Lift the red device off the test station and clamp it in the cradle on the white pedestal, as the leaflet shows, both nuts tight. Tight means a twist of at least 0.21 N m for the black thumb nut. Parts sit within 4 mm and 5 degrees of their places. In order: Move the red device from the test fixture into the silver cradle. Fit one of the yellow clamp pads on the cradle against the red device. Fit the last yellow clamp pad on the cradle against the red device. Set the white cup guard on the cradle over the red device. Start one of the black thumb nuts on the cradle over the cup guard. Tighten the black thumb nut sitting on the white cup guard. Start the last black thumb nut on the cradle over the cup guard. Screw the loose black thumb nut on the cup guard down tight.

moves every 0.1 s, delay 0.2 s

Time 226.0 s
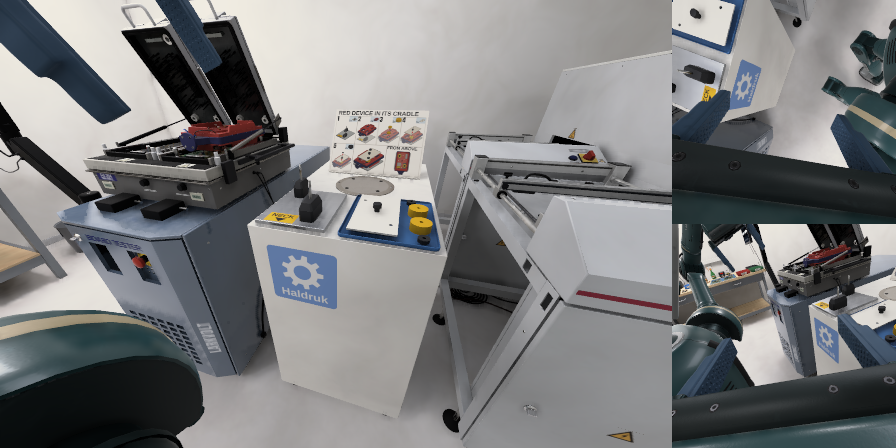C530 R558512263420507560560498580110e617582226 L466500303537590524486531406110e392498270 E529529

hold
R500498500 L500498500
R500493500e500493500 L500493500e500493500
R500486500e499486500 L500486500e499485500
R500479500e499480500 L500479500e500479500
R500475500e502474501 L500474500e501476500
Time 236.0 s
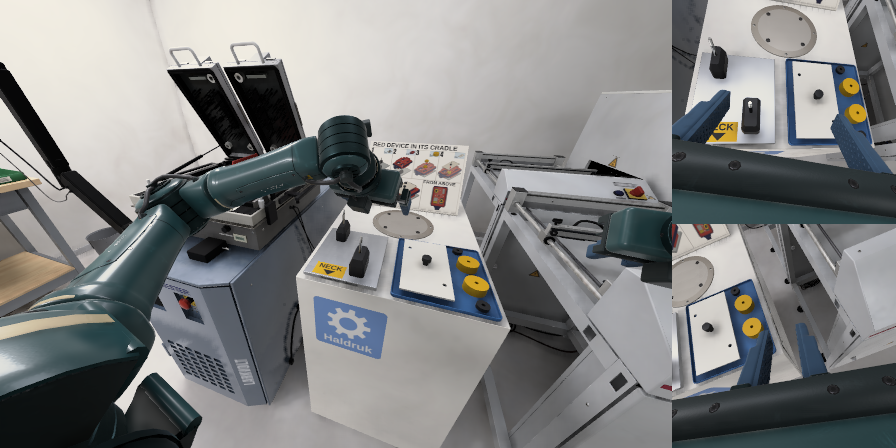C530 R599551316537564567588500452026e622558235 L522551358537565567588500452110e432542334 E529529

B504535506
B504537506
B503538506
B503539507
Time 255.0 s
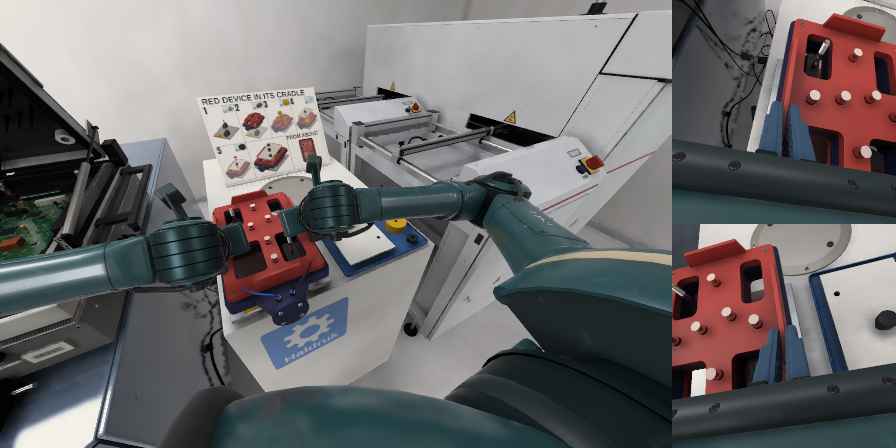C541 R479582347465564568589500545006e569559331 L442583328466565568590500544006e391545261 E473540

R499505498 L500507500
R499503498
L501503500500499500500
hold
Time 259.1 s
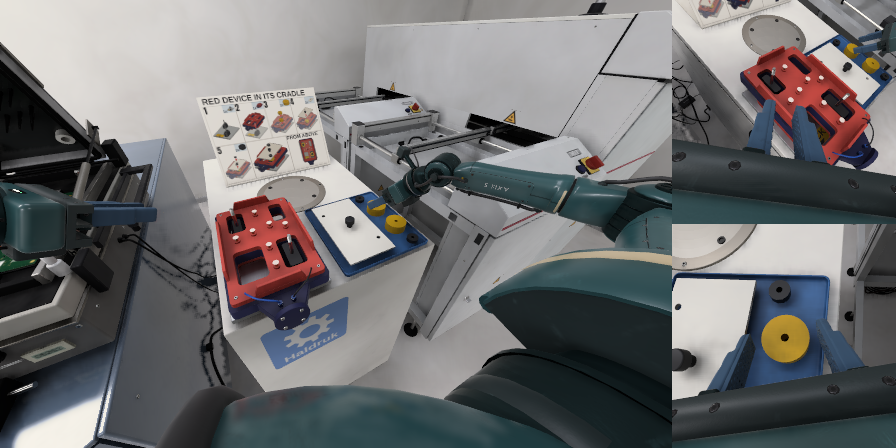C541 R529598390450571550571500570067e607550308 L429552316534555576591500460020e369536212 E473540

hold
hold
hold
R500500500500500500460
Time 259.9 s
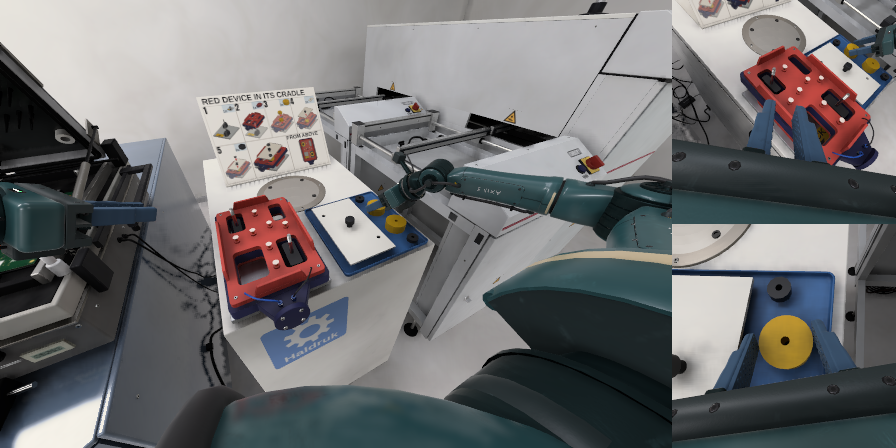C541 R528600391450571550571500570056e606549309 L429552316534555576591500460020e369536212 E473540

R500500500500500500490
R500497500500500500490
R498483500500499500500
R495468499
R484460493500497500500
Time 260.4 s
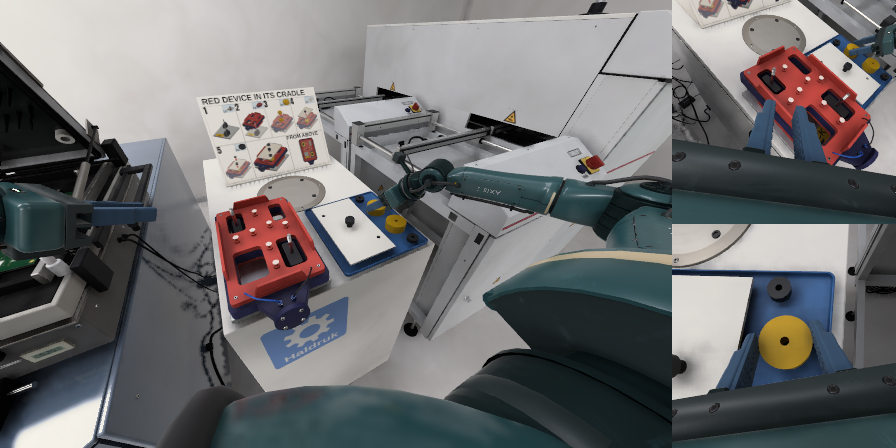C541 R528599391450571550571500570055e606549309 L429552316534555576591500460020e369536212 E473540

R471459488500494500500
R459466485500492500500
R453474482500491500500
R450478480500490500500
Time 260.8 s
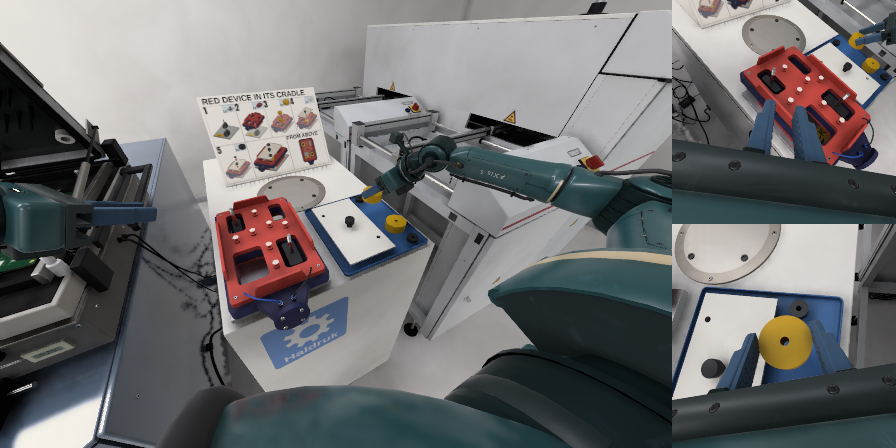C541 R520583388448571547567500575055e604548313 L429552316534555576591500460020e369536213 E473540

R450477480500489501500
R449478480500489501500
R450479480500490500500
R449481480500490500500
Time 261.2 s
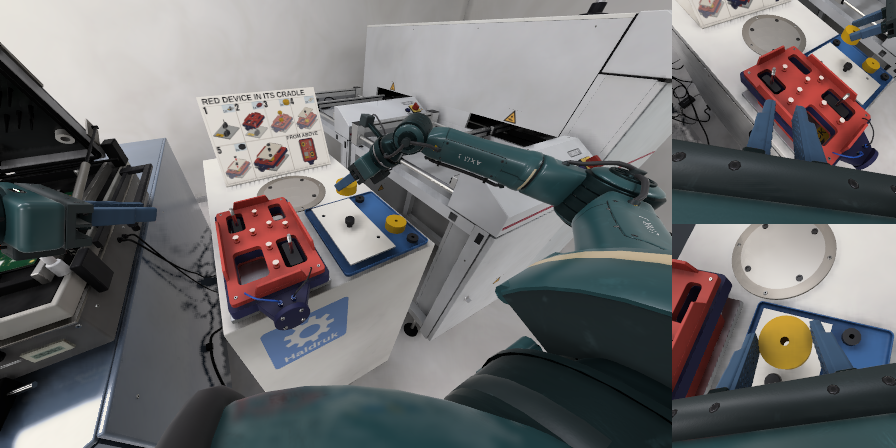C541 R499573379441571539555500584055e593549321 L429552316534555576591500460020e369536212 E473540

R449483480500490501500e464497520
R448487479500489501500e464494518
R447491478500489500500e462497516
R447496478500489500500e457499515
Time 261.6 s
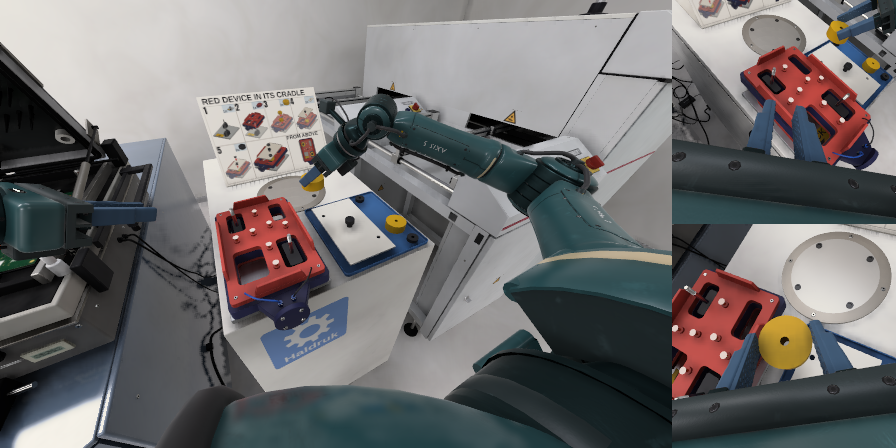C541 R477566370436571530542500591055e578548330 L429553316534555576591500460020e369536212 E473540

R447498478500489501500
R447499478500489501500
R448499479501490500500
R455501482501491500500
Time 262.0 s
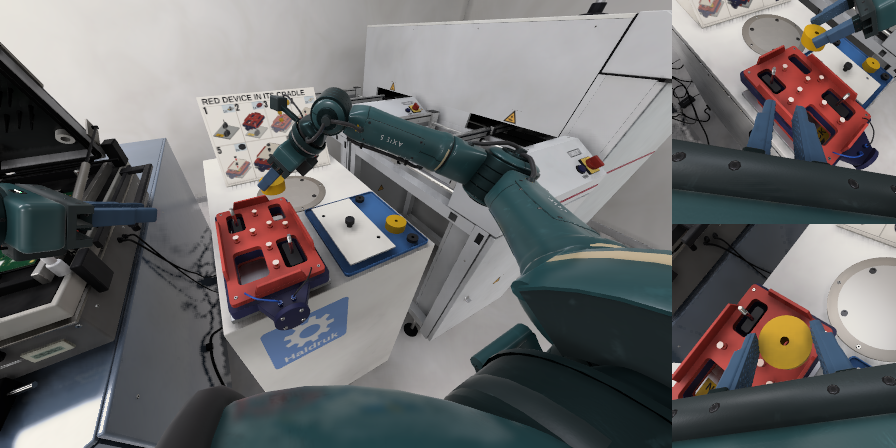C541 R455564361432571518526500597055e560547335 L429552316534555576591500460020e369536212 E473540

R466503486500493501500
R481508492500496501500
R493512497
R499509499
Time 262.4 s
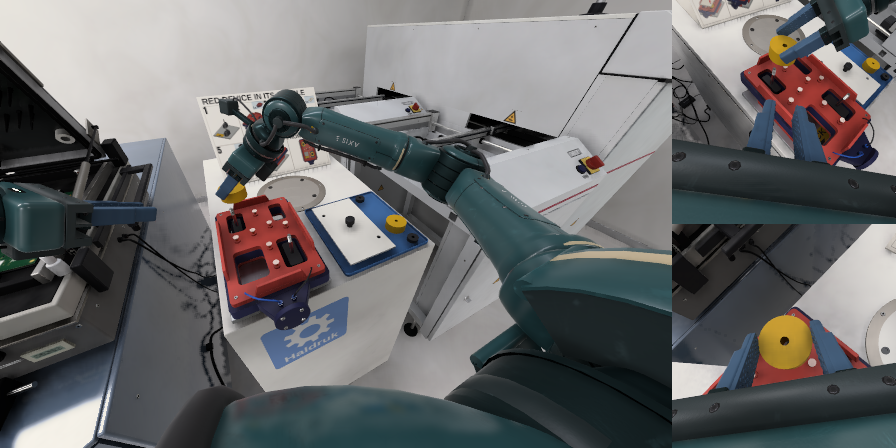C541 R437565354430571510514500599055e547548336 L429552316534555576591500460020e369536213 E473540

hold
hold
hold
R500503500
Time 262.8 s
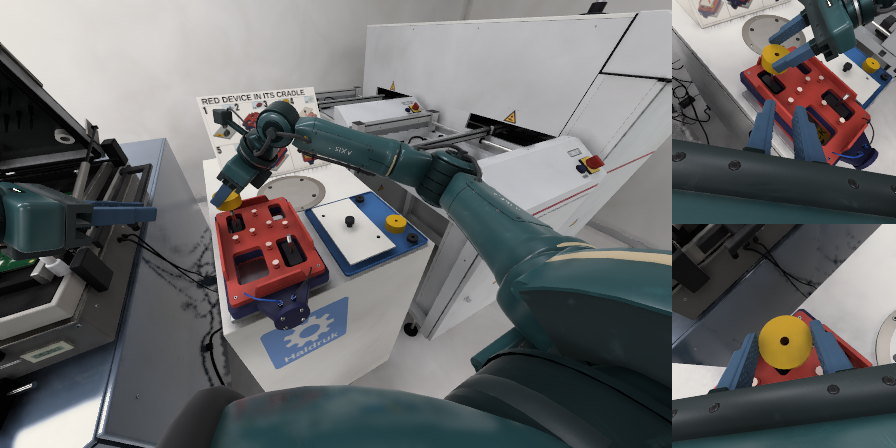C541 R437568353430570510514500599055e547549336 L429552316534555576591500460020e369536212 E473540

R500507500
R500509500
R500507500
R500510500
R500512500
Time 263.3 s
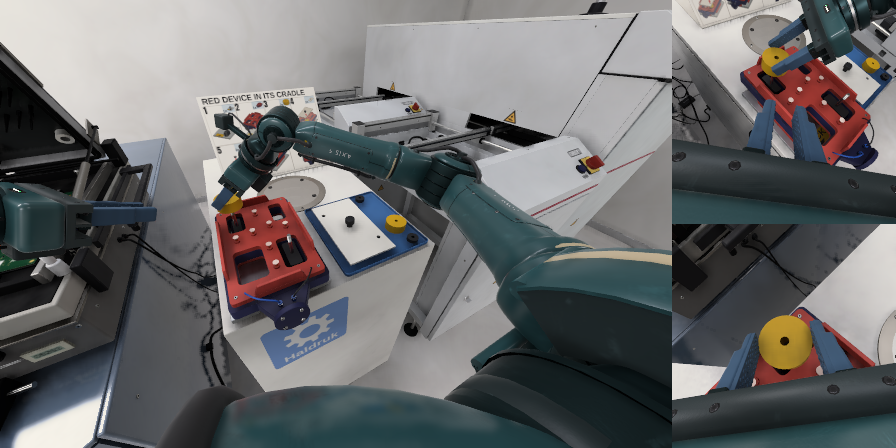C541 R436571353430570510514500599055e547551336 L429552316534555576591500460020e369536212 E473540

R500509500
hold
hold
hold
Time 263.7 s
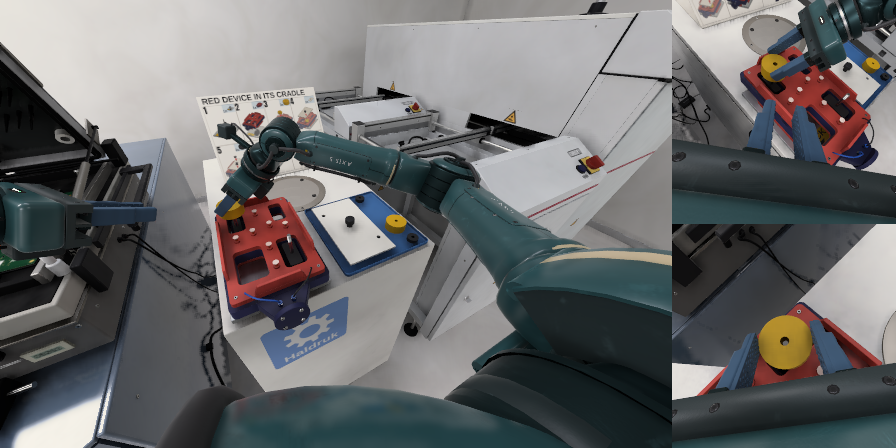C541 R436574353430570510514500599055e547552335 L429552316534555576591500460020e369536212 E473540

R500501499
R500503499
R500506499
R500508500
R500511500
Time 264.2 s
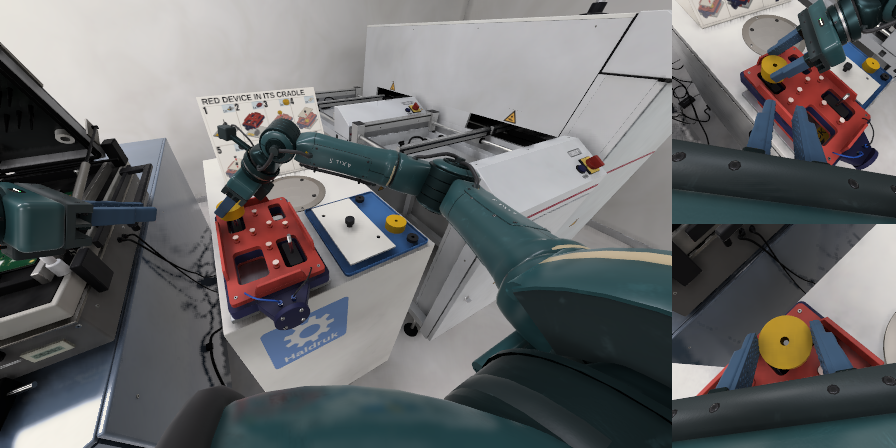C541 R436575353430570510514500599055e548553335 L429552316534555576591500460020e369536212 E473540

R501513500
R501513500
R500510500
R500505500
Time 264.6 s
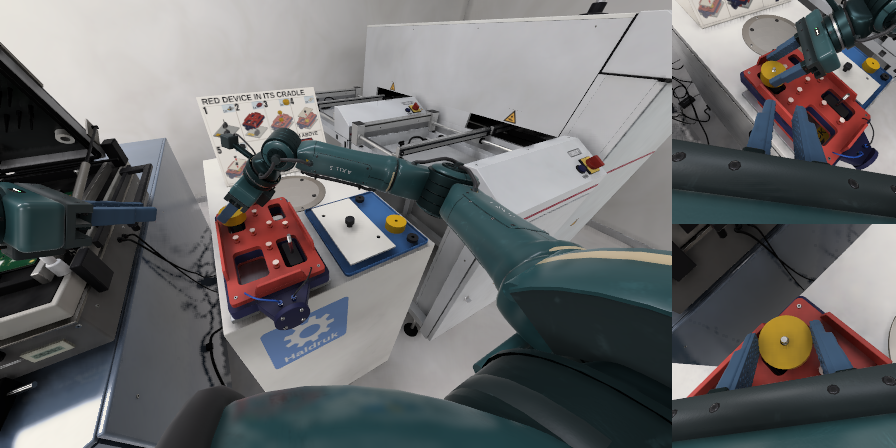C541 R437580353430570510514500599055e548556335 L429552316534555576591500460020e369536212 E473540

hold
R500501500
hold
R500501500500500500512
hold
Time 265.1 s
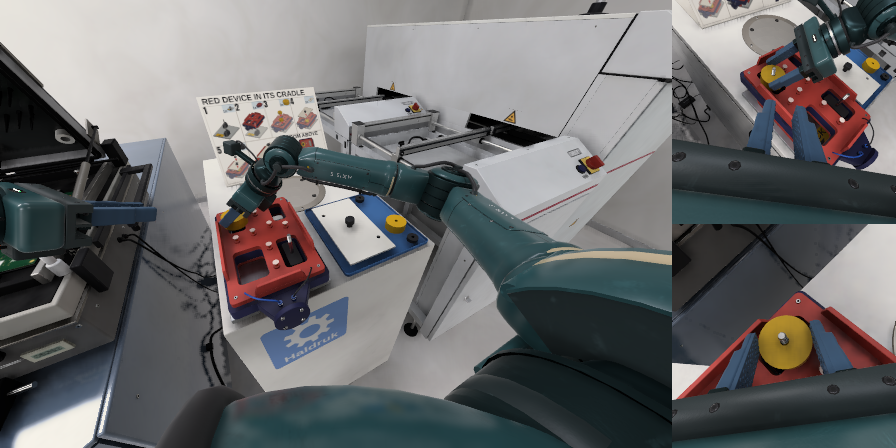C541 R436582353430570510514500599055e548556335 L429552316534555576591500460020e369536213 E473540

hold
hold
R501497500
R506485499
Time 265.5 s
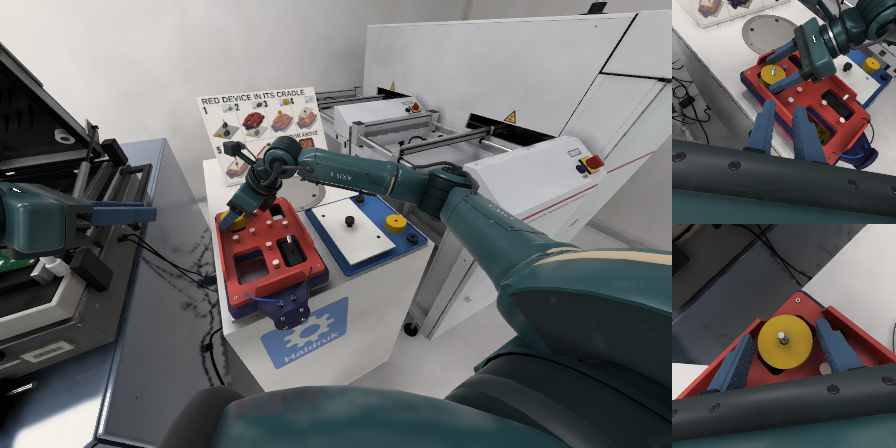C541 R436582353430570510514500599067e548556335 L429552316534555576591500460020e369536212 E473540

R514473499
R528469501500503500500
R541474504499506499500
R550485507500508500500
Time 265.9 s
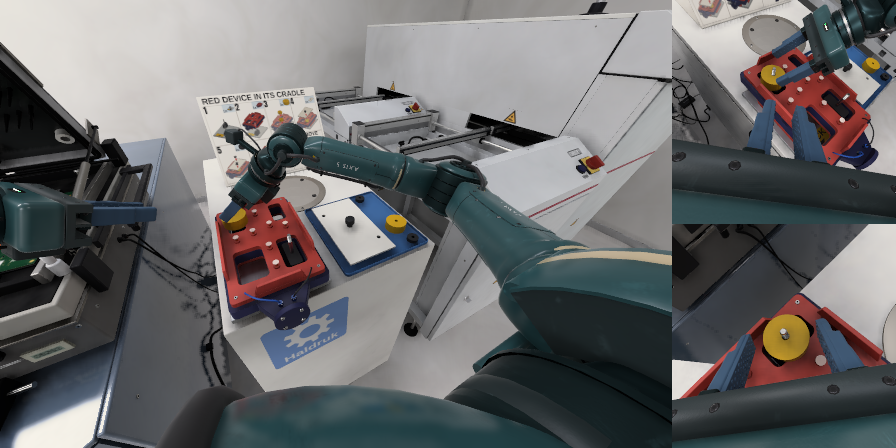C541 R443573353430570511516500599067e554552335 L429552316534555576591500460020e369536212 E473540

R554495508500509500500
R556501509499509500500e550494486
R555502509499510499500
R555504509500510499500
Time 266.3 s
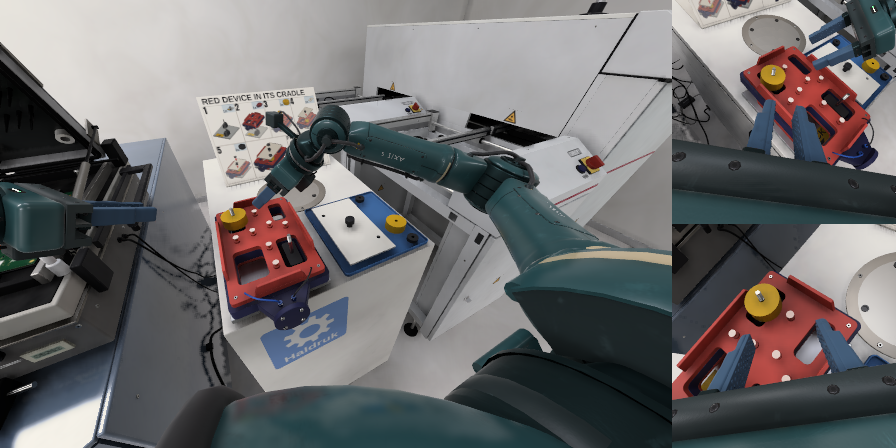C541 R462569356431570519527500596067e568551333 L429552316534555576591500459020e369536212 E473540

R555507509500510500500
R555510510500510500500
R554513509500510500500
R553515509500510499500
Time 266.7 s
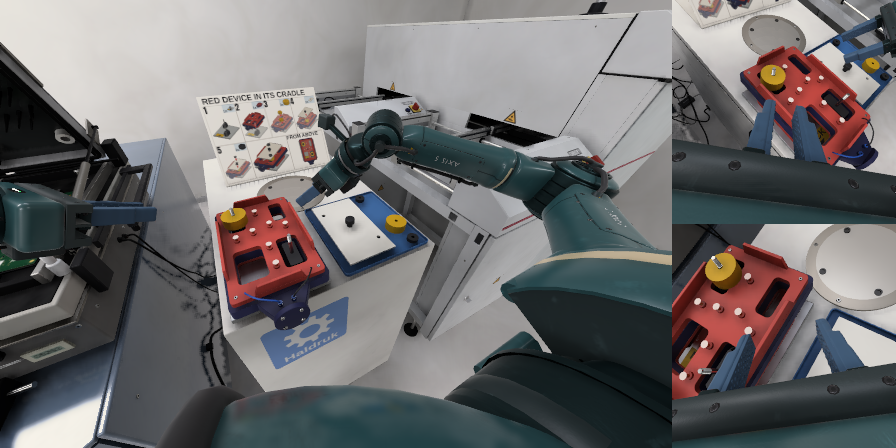C541 R485571360435570529541500591067e589549324 L429552316534555576591500459020e369536212 E473540

R553516509500510499500
R553517509500510500500
R553518509499510500500
R553518508499510500500
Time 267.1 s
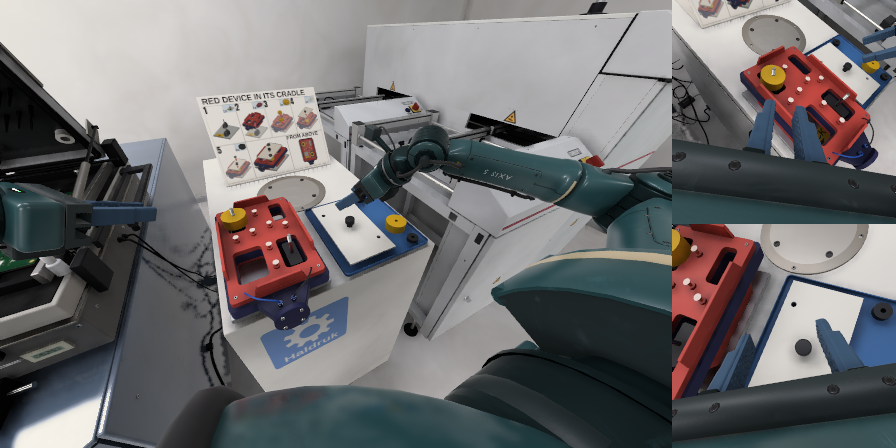C541 R511579364441570540555500583067e609545307 L429552316534555576591500459020e369536212 E473540

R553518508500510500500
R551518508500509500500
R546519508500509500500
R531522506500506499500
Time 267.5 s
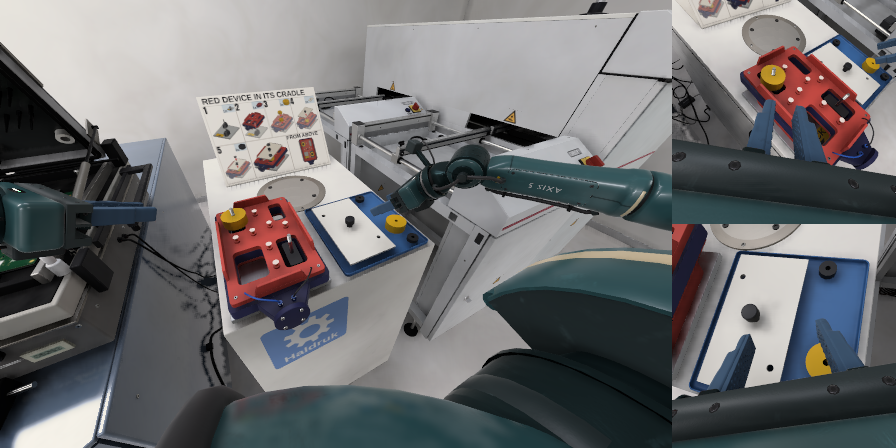C541 R530585367446570546565500576067e616540296 L429552316534555576591500459020e369536212 E473540

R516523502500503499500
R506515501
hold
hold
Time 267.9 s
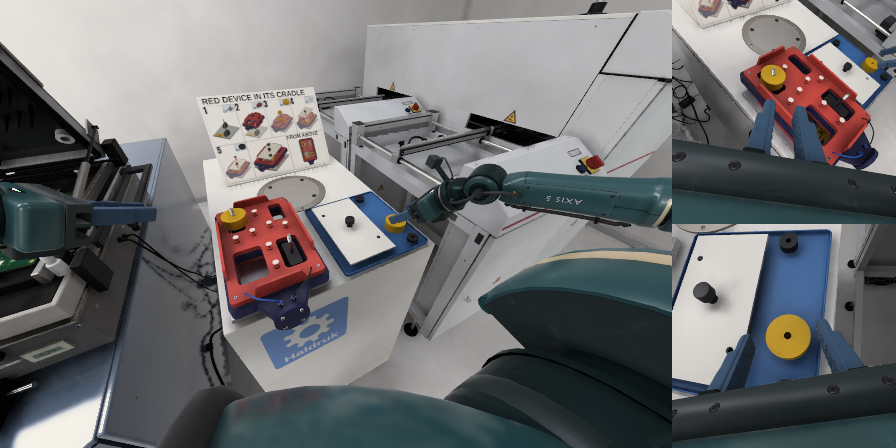C541 R542594369450571550571500571067e619537289 L429552316534555576591500460020e369536212 E473540

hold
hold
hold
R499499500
